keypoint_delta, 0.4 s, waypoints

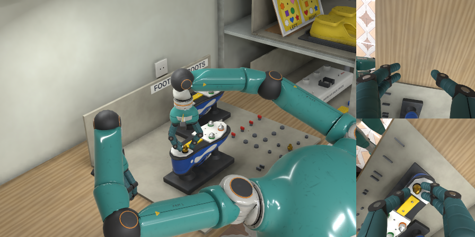R -21 897 1369, 0 100 0, -100 0 0, 21, tips 0 -19 145, 12 18 147, -12 18 146. L -219 899 1138, 1 100 1, -82 0 58, 62, tips 0 40 145, 12 -39 146, -12 -39 147. Base. Camera 1076, -3 50 86, 100 5 0

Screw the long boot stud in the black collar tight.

R500506500504499500495499498t500500500i500500500m500500500 L500500500496500503504500497t500500500i500500500m500500500 B500500500
